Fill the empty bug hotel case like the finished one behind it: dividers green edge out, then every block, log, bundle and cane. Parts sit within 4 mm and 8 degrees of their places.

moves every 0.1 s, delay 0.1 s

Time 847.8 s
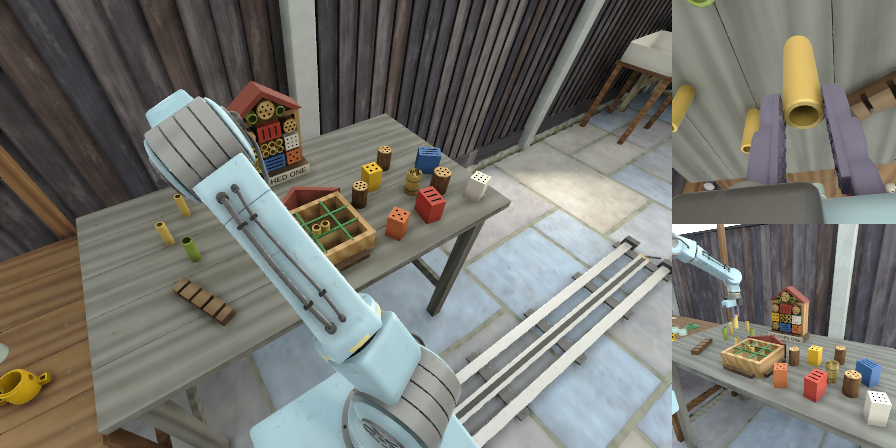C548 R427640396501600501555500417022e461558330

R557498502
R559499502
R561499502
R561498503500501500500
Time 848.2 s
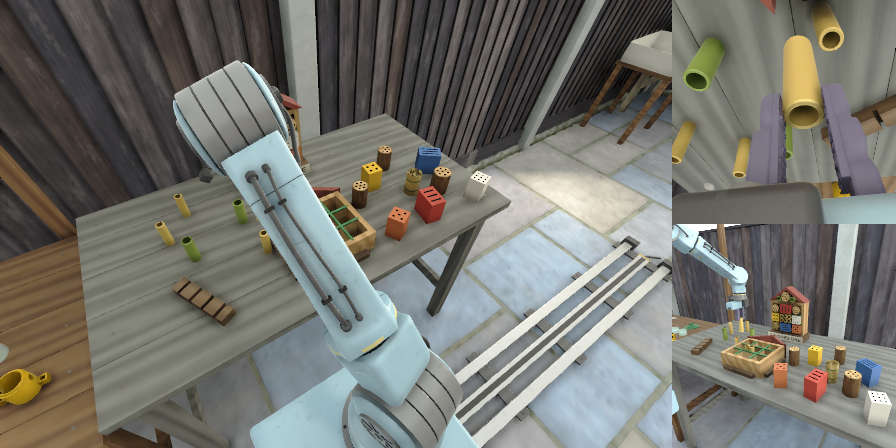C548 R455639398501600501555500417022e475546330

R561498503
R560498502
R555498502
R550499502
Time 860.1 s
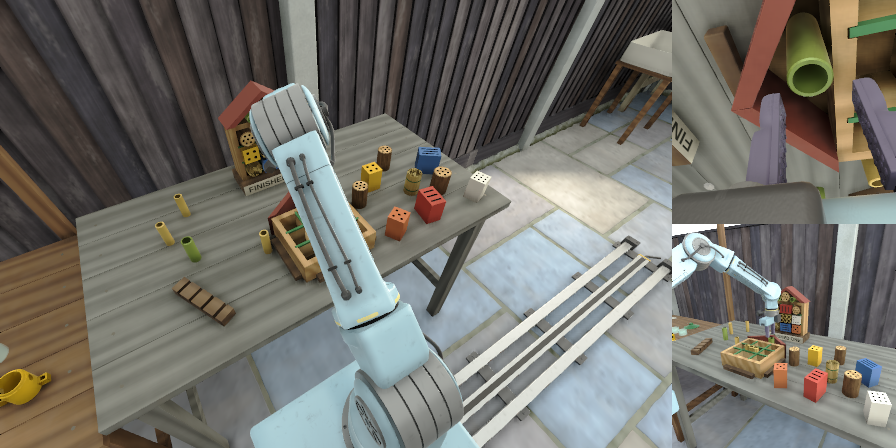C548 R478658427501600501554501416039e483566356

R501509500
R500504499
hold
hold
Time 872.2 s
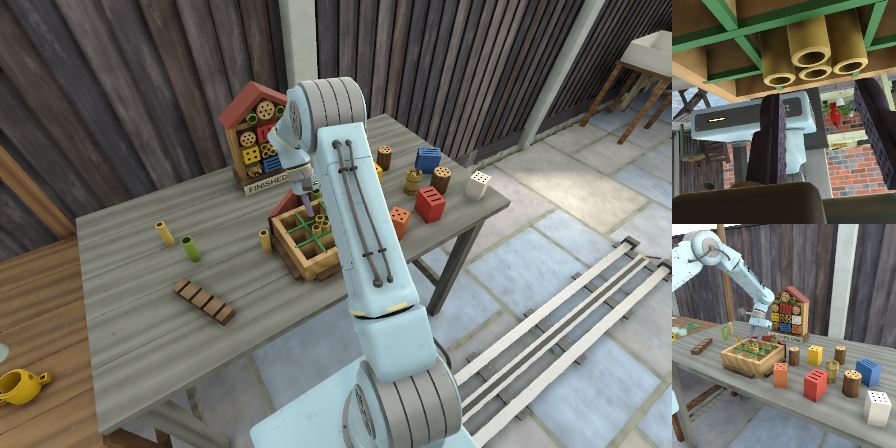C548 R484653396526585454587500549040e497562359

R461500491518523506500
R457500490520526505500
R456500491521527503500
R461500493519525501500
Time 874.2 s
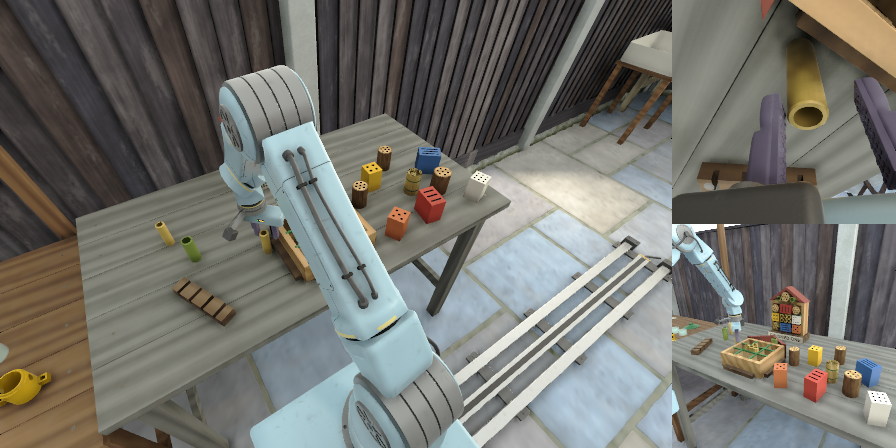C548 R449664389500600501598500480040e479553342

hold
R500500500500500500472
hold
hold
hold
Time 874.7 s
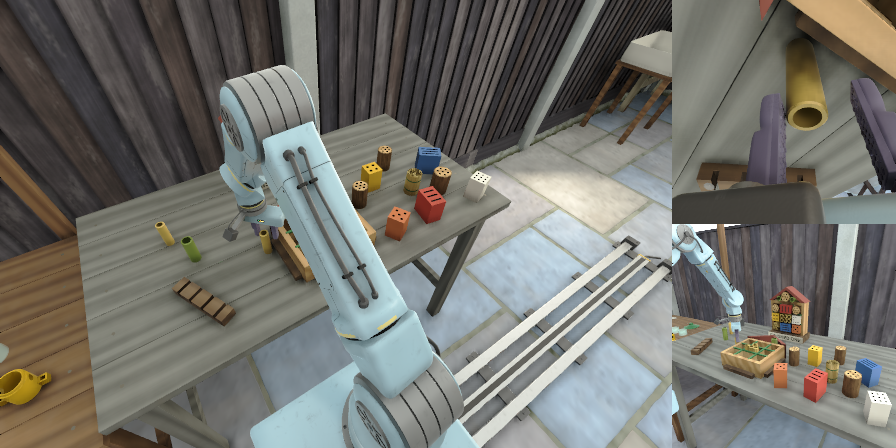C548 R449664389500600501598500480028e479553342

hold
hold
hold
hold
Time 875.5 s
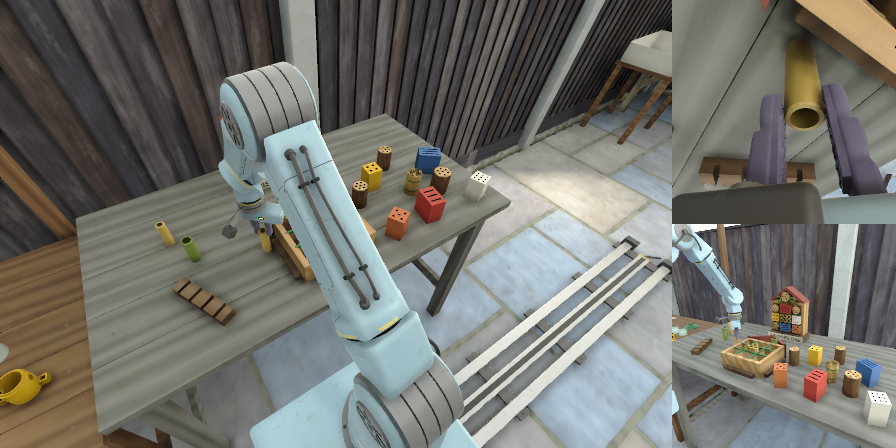C548 R449659388500600501598500480022e480550340

R501462500
R503460501
R509466504
R518476507
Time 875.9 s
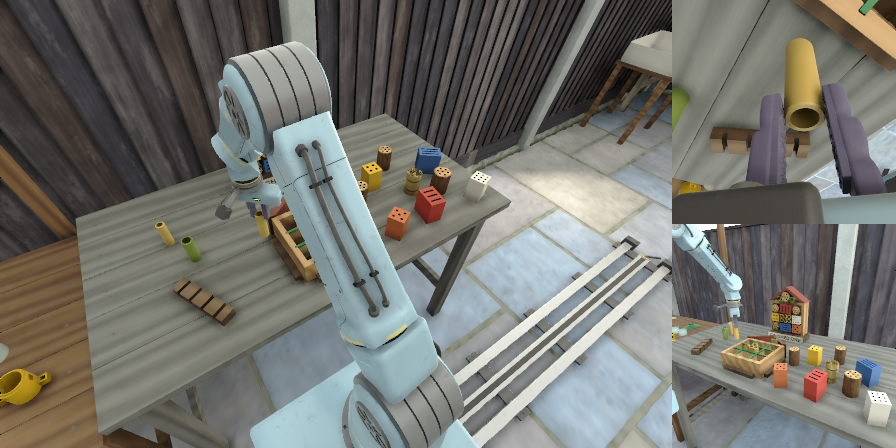C548 R450644389500600501598500480022e484544335

R531487511
R542493515
R549497517500501500500
R551498518
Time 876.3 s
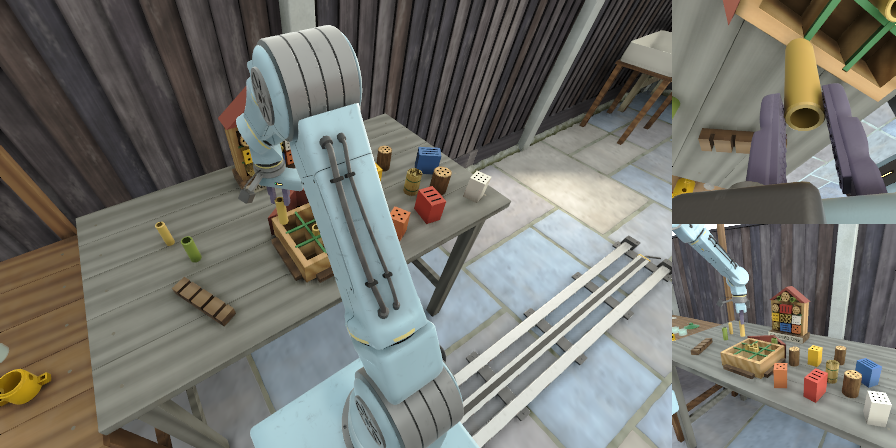C548 R465639394500600501598500479022e492540334

R549498517501500500500
R544498516
R535499513
R526501509
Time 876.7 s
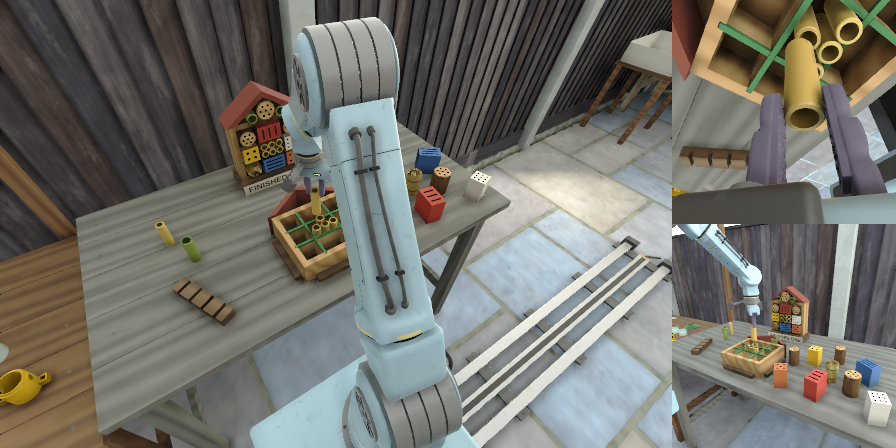C548 R487638402500600502598500479022e504539338

R515505505
R506507502
R501505501
hold
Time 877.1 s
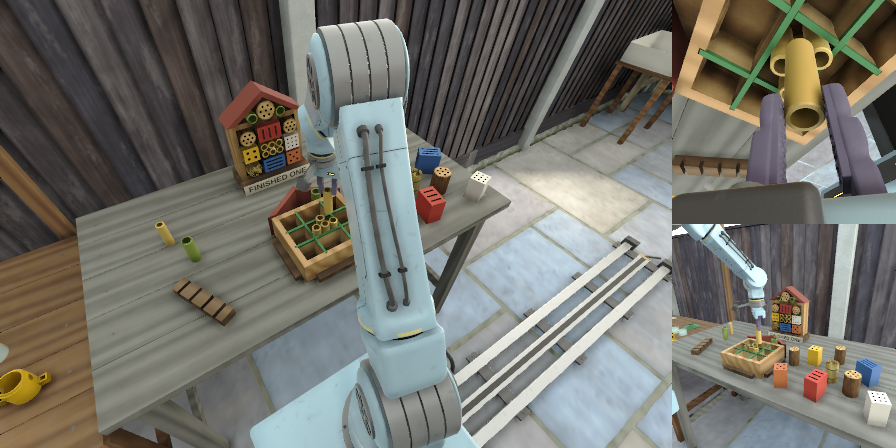C548 R491640404500600502598500479022e506540340

hold
R499503500501501500500
R500506500
R500510500501500501500
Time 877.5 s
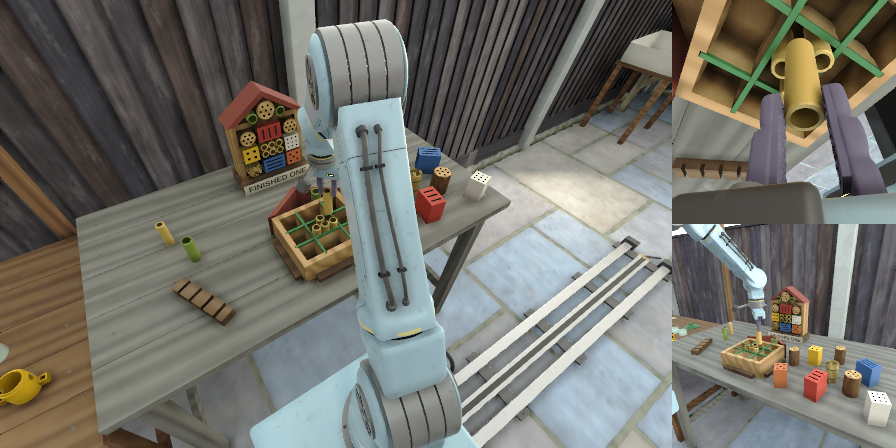C548 R491641404500600503598500478022e505540340

R500514500
R500519500
R500523500
R500527500
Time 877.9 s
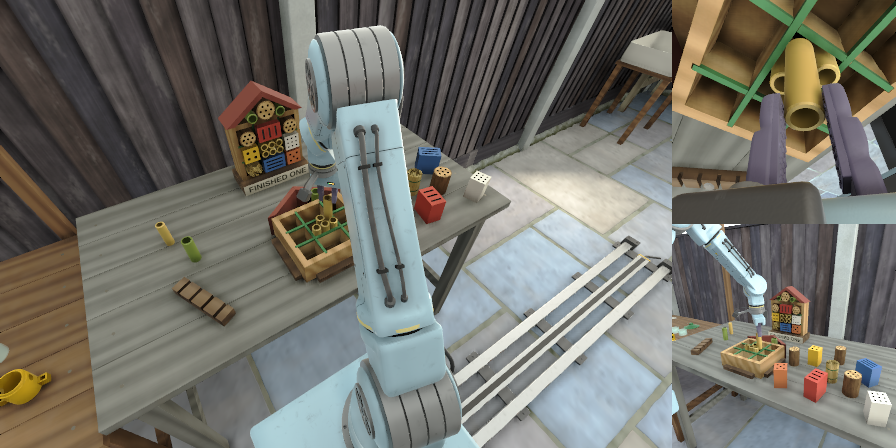C548 R491650404499600503598501478022e505543344

R500528500
R500522500499500500500
R500514500
R500507500
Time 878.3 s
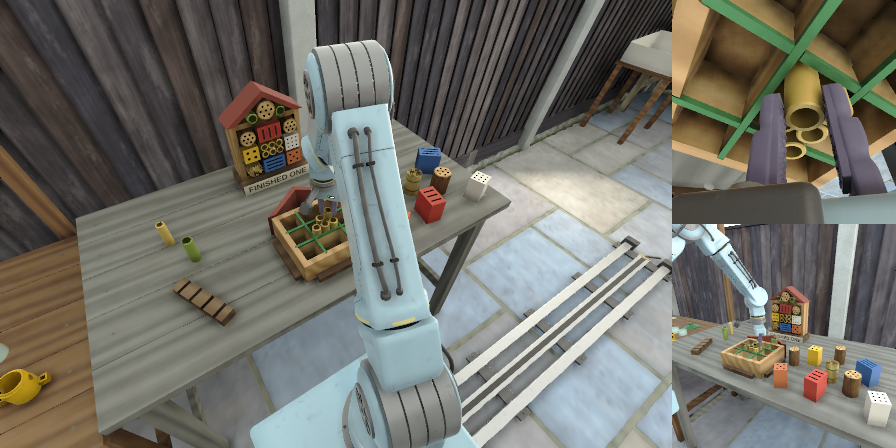C548 R491659404499600502598501478022e504547348

R500503500500500500510
R500501500500500500505
R500501500
hold
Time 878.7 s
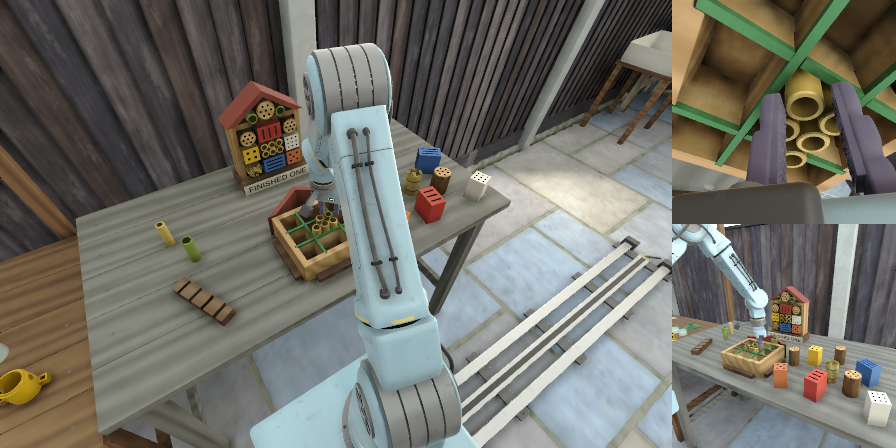C548 R491660404499600502598501478027e503548349

hold
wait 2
R499495500
R498488500500500500517
R496482500
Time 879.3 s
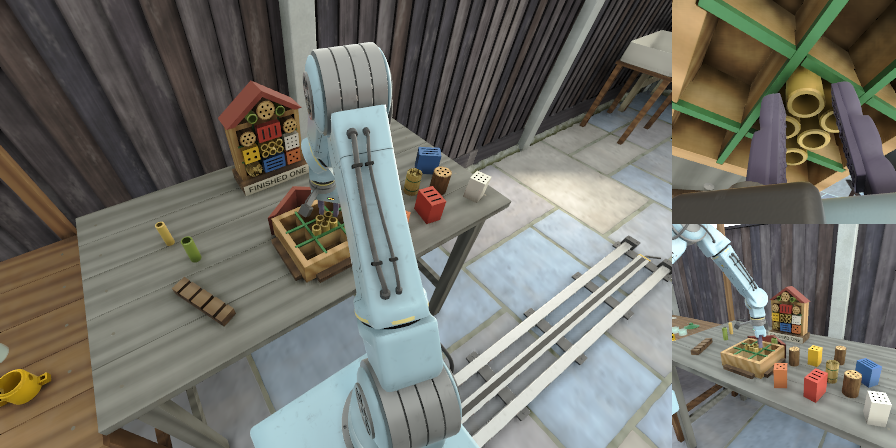C548 R491659404499600502598501478027e503548349

R493480498
R482485495500498500500
R470493492500497500500
R457499489500496500500
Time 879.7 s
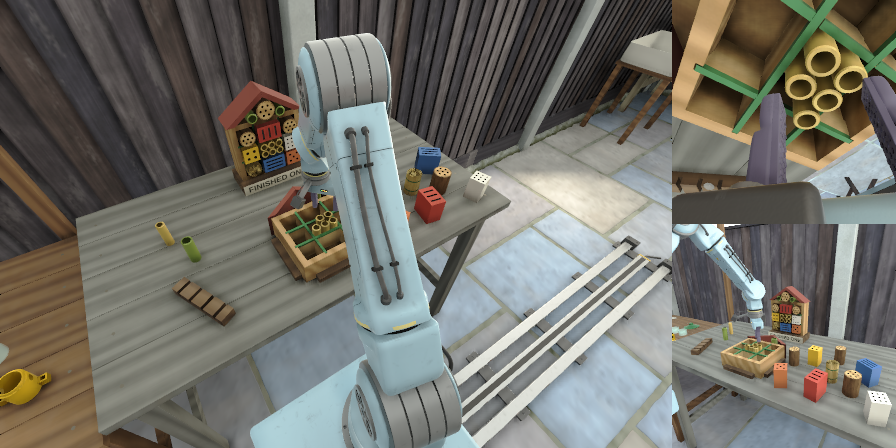C548 R485652403499600502598501480045e502544345

R449501485500496499500
R445501483500495499500
R442501483500495500500
R442501484499495500500
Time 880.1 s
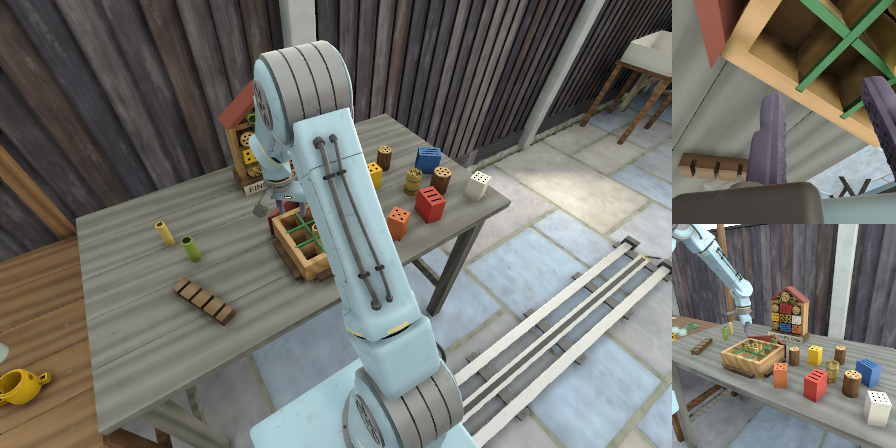C548 R462652396500600502599500487044e490545341

R440501483499495500500
R441501483500495500500
R441500483500495500500
R441501483500495500500
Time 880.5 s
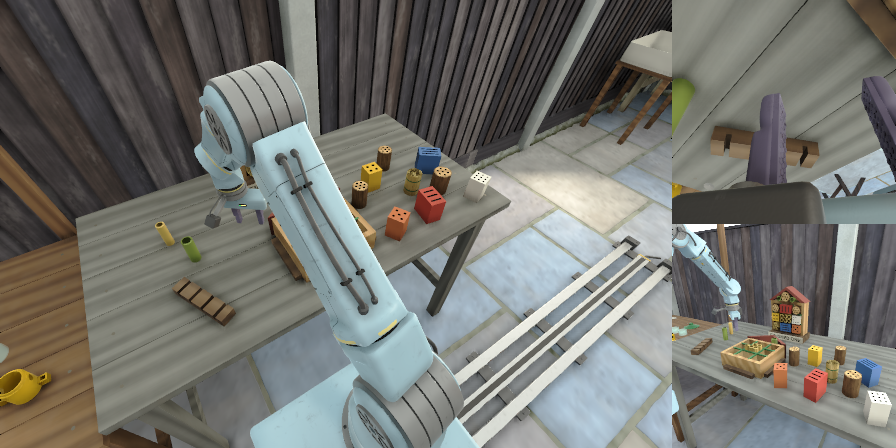C548 R433652387500600502600500495044e473551336

R442501484500494500500
R446501484500495500500
R451501486500496500500
R461503489500497501500
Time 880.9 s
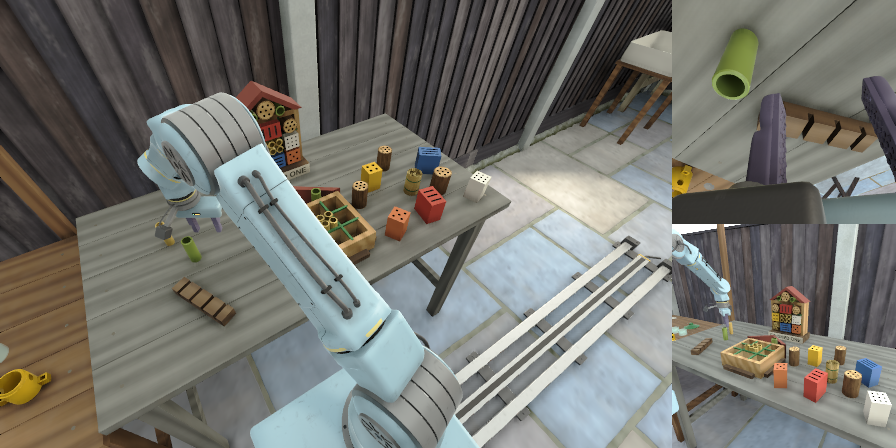C548 R409653380501600502600499503044e461559332

R470506492499498501500
R481507495
R489507497500499500500
hold
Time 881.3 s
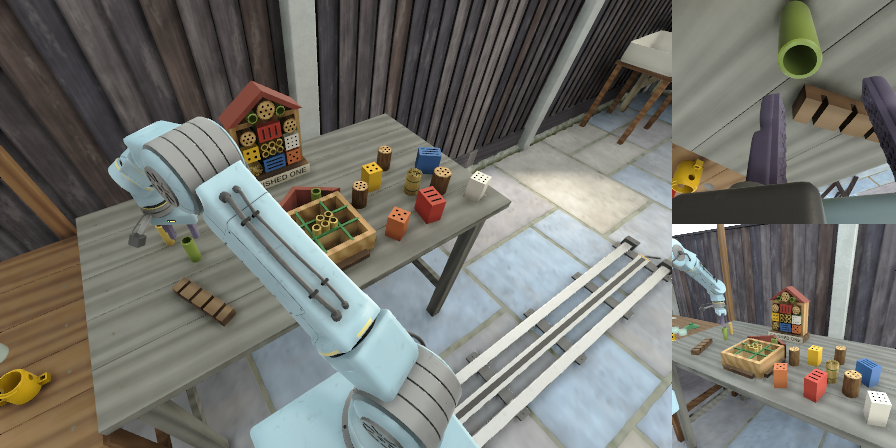C548 R400655377500600501600500505044e456564332

R499501500
hold
hold
R500504503
R499508506
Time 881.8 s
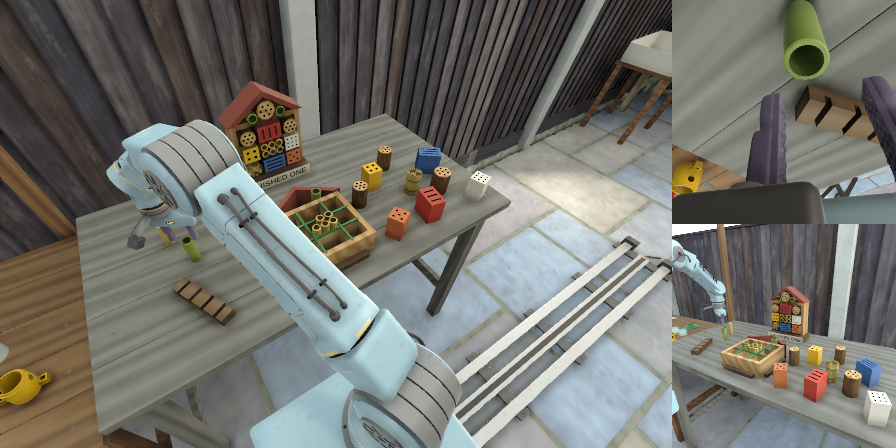C548 R399656378500600501600500505044e455566332

R499515507
R501519505
R502516503
R502510501
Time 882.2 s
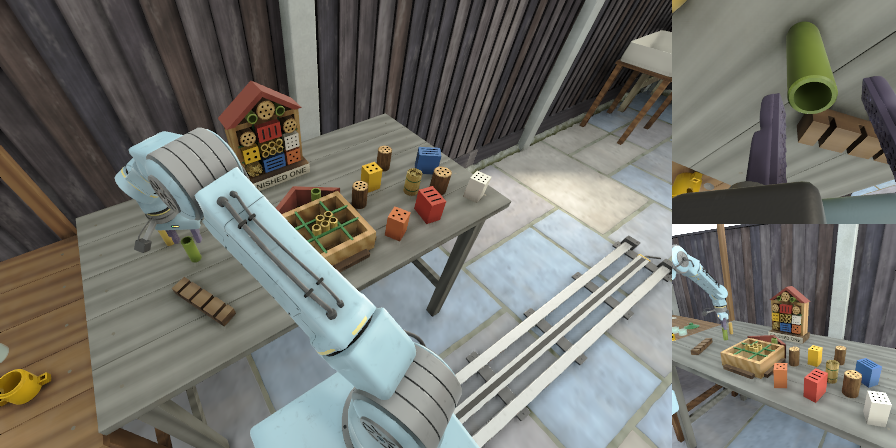C548 R399663380500600501600500505044e454570334

R501504500
R501501500
hold
R500500500500500500472
R500500500
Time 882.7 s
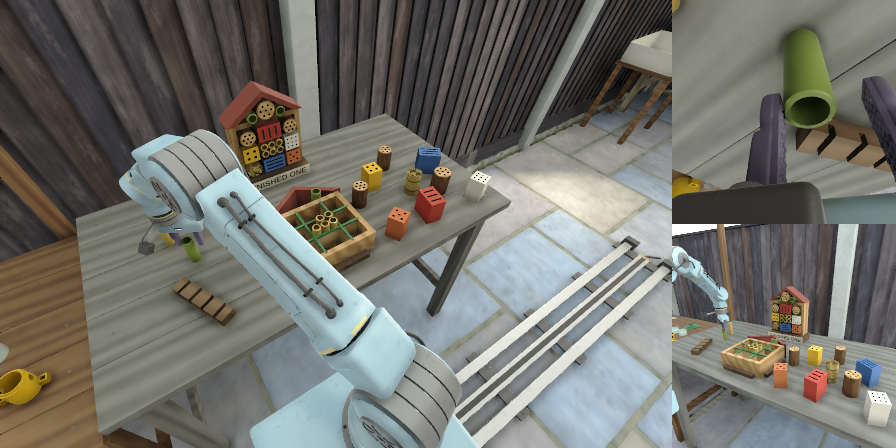C548 R400664380500600501600500505044e453571335

hold
hold
hold
hold
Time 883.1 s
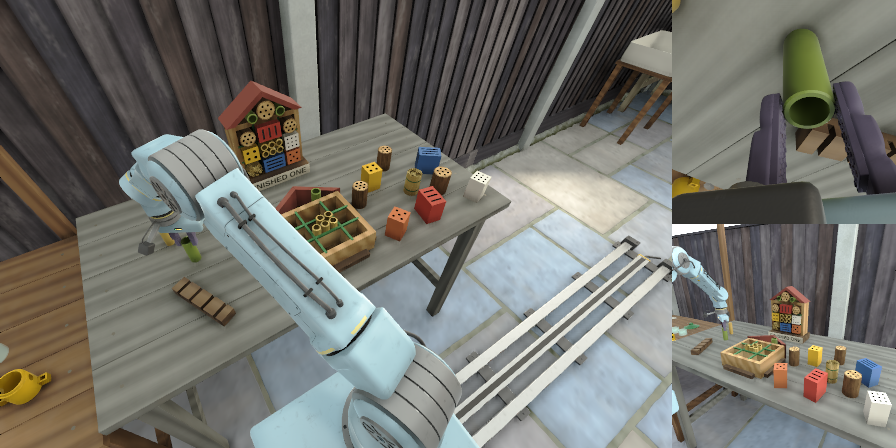C548 R400664380500600501600500505028e453571335

hold
hold
R500495500
R500488500
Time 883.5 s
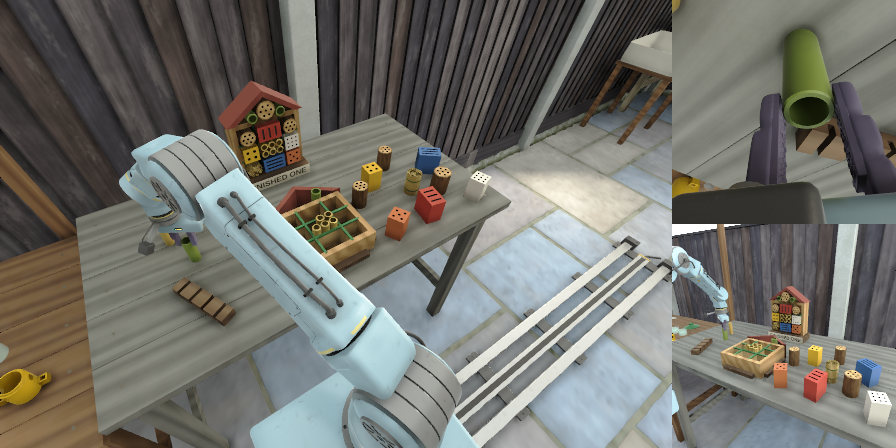C548 R400664380500600501600500505028e453571335

R500476500
R500467500
R501461501
R503460502500498500500
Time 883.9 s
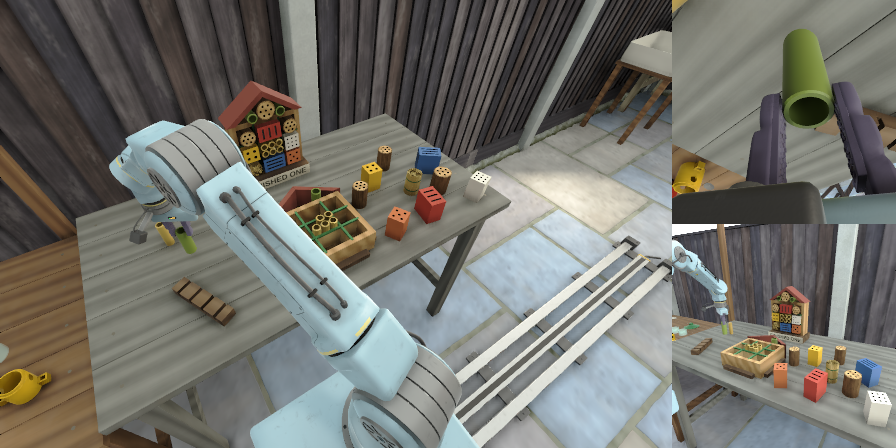C548 R400652380500600501600500505028e455566333

R512468505500494500500
R522479510500490500500
R534490517500485500500
R544496522500480500500
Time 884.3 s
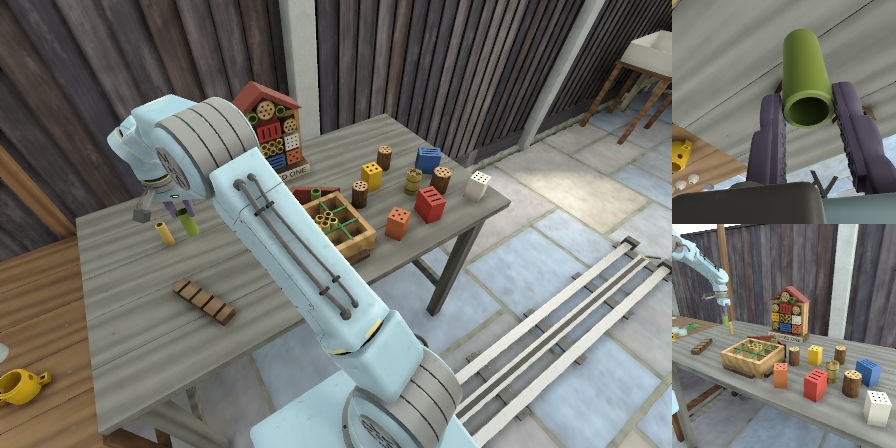C548 R407640383500600501599500517028e462558332

R550499524500477500500
R553499525500476500500
R555499526500475500500e539489519
R555498526500475500500
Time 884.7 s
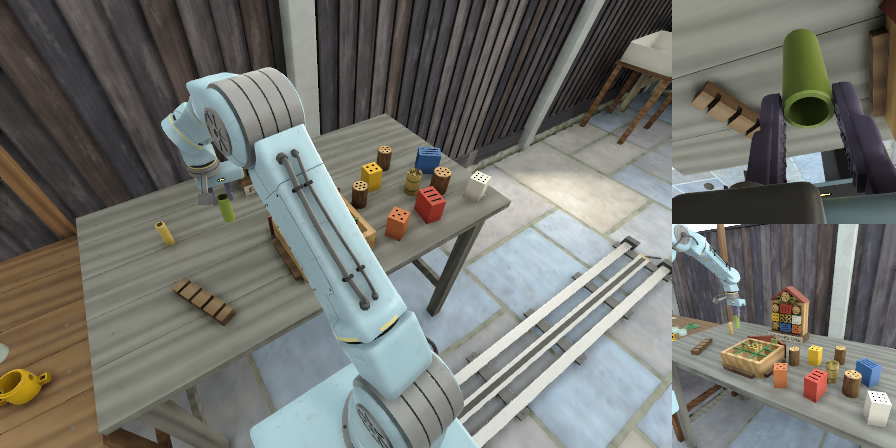C548 R429639394499600501587500550028e476552338

R554499526500475500500
R552499525500476500500
R547499523500479500500
R540500519500482500500
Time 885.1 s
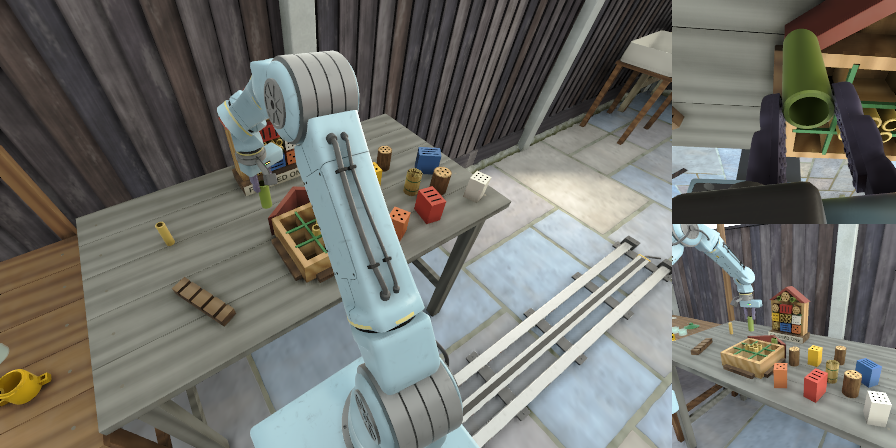C548 R455639407499600501560500580028e495549347

R530503514500486499500
R522507510500490499500
R512510506500494500500
R504509503
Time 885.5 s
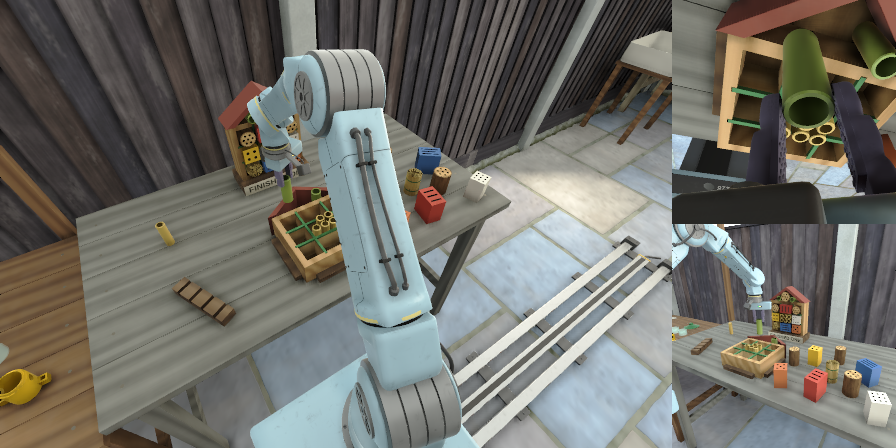C548 R465641412500600500546500589028e501549350

R500505501
hold
hold
R500503499501500500500
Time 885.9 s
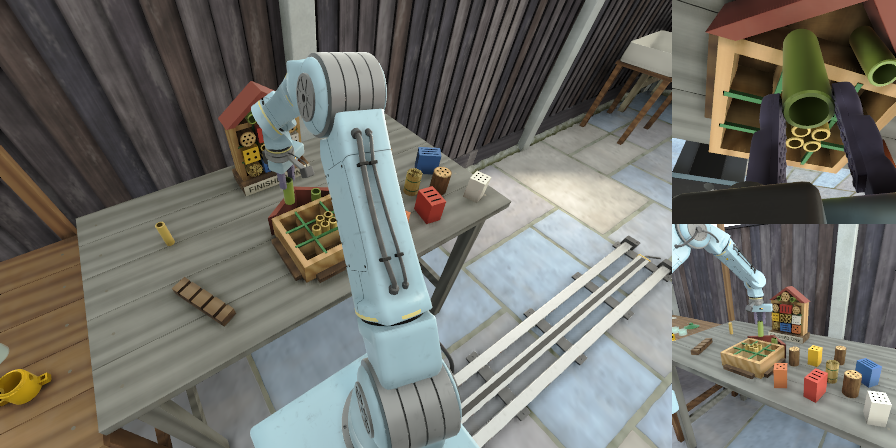C548 R465643412500600500546500589028e501551351

R500507499
R500510499
R500514500
R500519500
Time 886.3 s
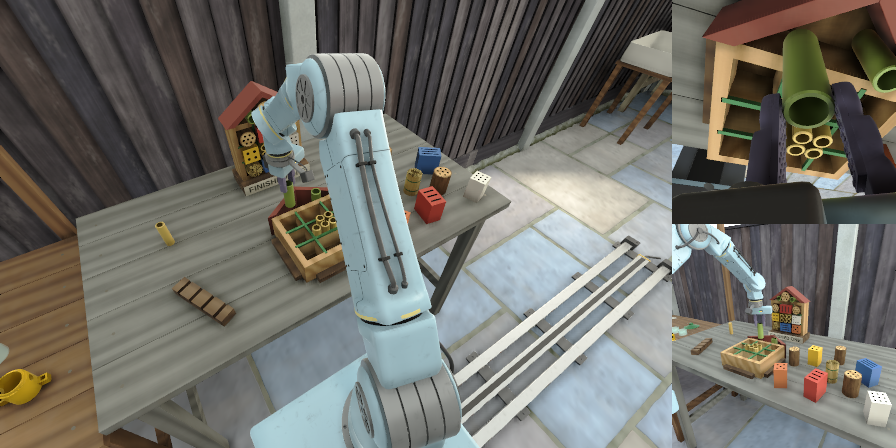C548 R465646412500600501546499589028e501551351

R499524499
R499527499
R500528499
R500521500
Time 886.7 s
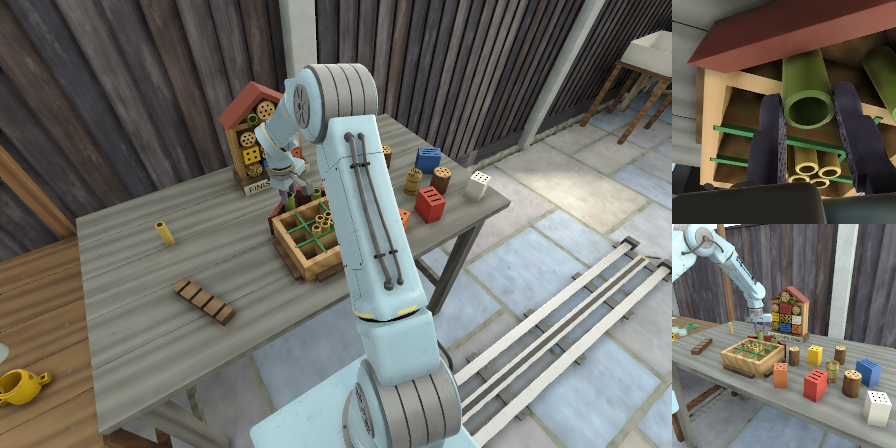C548 R465657411500600501546499589028e499556355

R499512500500500500510
R500506500500500500505
R500503500
hold
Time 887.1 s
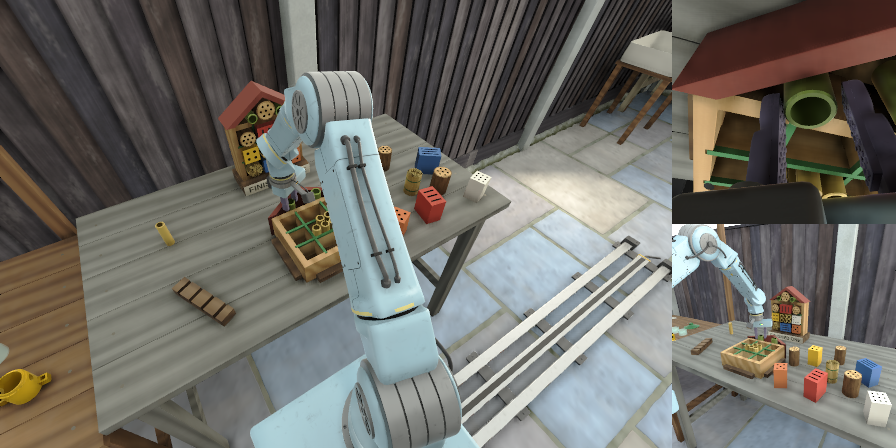C548 R465663411500600501546499589033e498559357

hold
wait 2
R500494499
R499488498500499500507
R496482498
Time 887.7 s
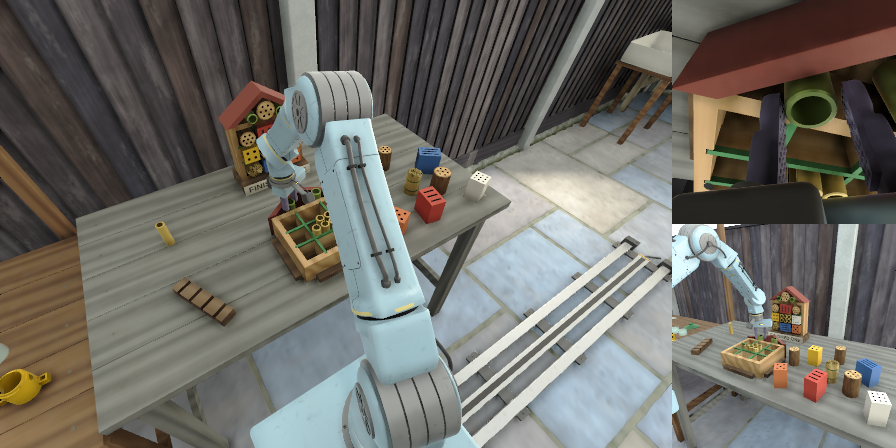C548 R465662411500600501546499589033e498558357

R492480498500498500500
R480485495500494500500
R468493492500491500500
R455498489500488500500
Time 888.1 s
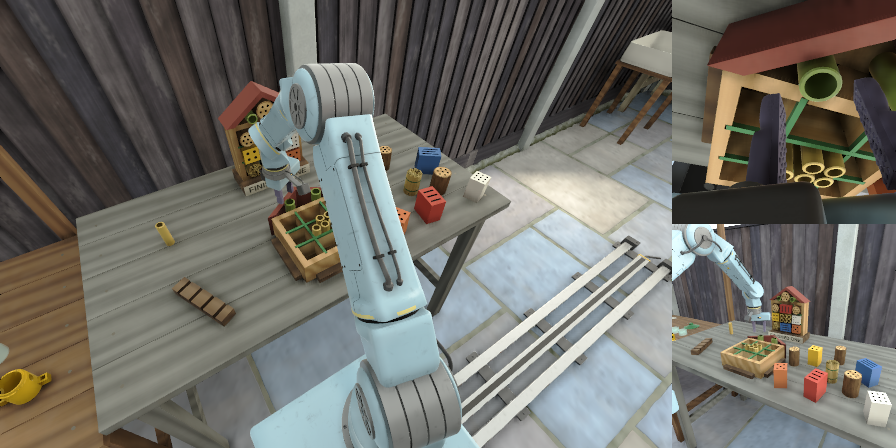C548 R458654409499600501539499592040e495556354

R446499487500485500500
R441500486500483500500
R439500485500483500500
R440499485500483500500
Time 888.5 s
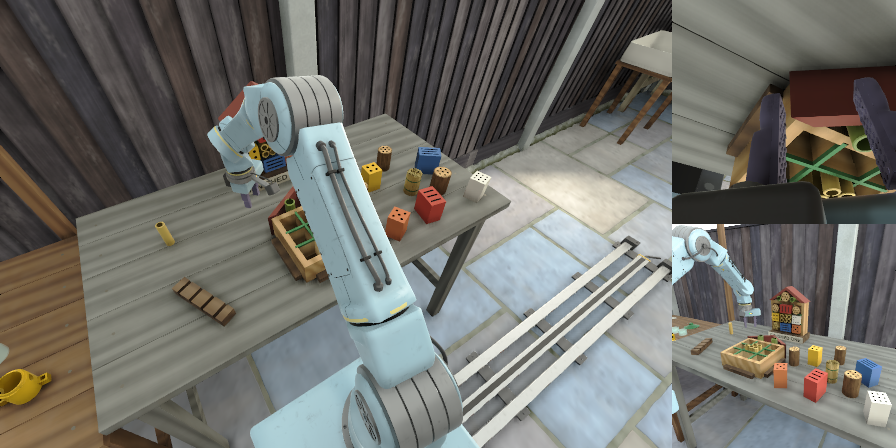C548 R437653404499600501520499598040e486560353

R439499485500483500500
R439500486500483500500
R439500485500483500500
R443500486500484500500
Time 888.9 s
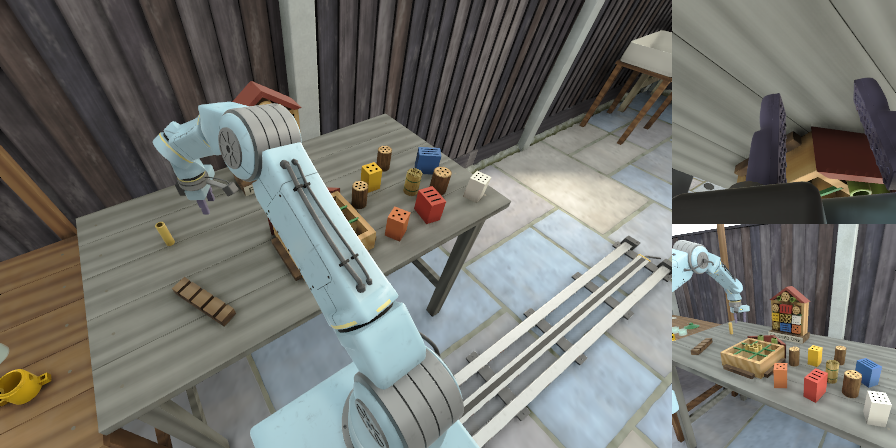C548 R407653397500600501491499600040e465574350

R449500488500486500500
R459502490500489500500
R468506492500492500500
R480506496
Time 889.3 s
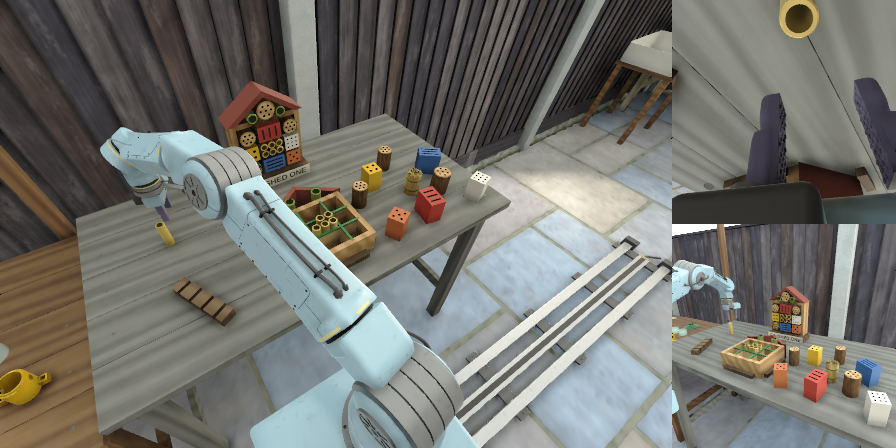C548 R388653391500600500473500596040e454586346

R488506498
R495504499
hold
R500500500500499500500
